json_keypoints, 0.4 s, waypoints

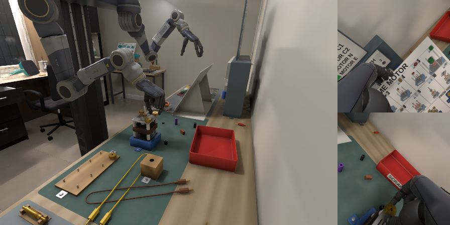R 440 -14 937, 0 0 -100, 87 49 0, 9, tips 15 30 124, 15 64 125, 7 45 63, -10 42 57, -22 41 51. L 332 448 1133, 0 0 -100, -100 0 0, 96, tips 15 12 123, 21 -106 124, 4 -106 125, -13 -107 122, -28 -104 102. Base. Camera 855 -502 1202, -53 75 -39, 81 59 2
{"right": {"points": [440.6, -14.5, 1057.4, 427.7, -21.5, 937.4, 453.0, -7.2, 937.4], "thumb": [15.0, 30.3, 124.4], "index": [15.1, 63.5, 125.1], "middle": [6.9, 45.1, 62.8], "ring": [-10.3, 41.6, 56.6], "little": [-21.7, 41.0, 51.5]}, "left": {"points": [331.9, 448.4, 1253.1, 273.6, 448.1, 1133.3, 389.6, 448.2, 1133.0], "thumb": [15.0, 12.0, 123.1], "index": [21.1, -105.7, 124.2], "middle": [4.0, -106.2, 125.3], "ring": [-12.5, -106.9, 121.5], "little": [-28.1, -104.4, 102.2]}, "base": [0.0, 0.0, 0.000]}

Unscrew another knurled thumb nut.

{"right": {"points": [440.4, -14.6, 1057.4, 427.5, -19.8, 937.4, 453.2, -8.9, 937.4], "thumb": [14.7, 29.6, 124.5], "index": [15.1, 63.6, 125.1], "middle": [6.9, 44.6, 62.8], "ring": [-10.1, 42.5, 55.7], "little": [-21.1, 40.6, 52.4]}, "left": {"points": [330.5, 448.4, 1253.9, 272.3, 448.3, 1133.9, 388.3, 448.3, 1133.8]}, "base": [0.2, 0.2, 0.000]}
